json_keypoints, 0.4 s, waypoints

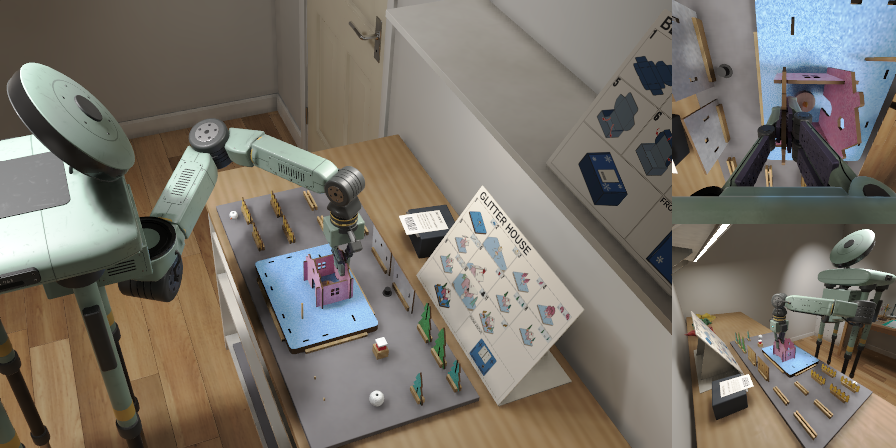R 669 -8 116, 1 0 -100, -100 0 -1, 3. Base. Camera 173 -1180 1405, 28 69 -67, 93 -36 2
{"arm": {"points": [667.8, -8.6, 236.1, 680.4, -8.3, 116.2, 656.9, -8.2, 116.0]}, "base": [0.0, 0.0, 0.000]}

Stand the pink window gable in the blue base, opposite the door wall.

{"arm": {"points": [665.0, -8.9, 234.9, 675.2, -8.5, 115.0, 655.2, -8.3, 114.9]}, "base": [-0.6, 0.3, 0.000]}
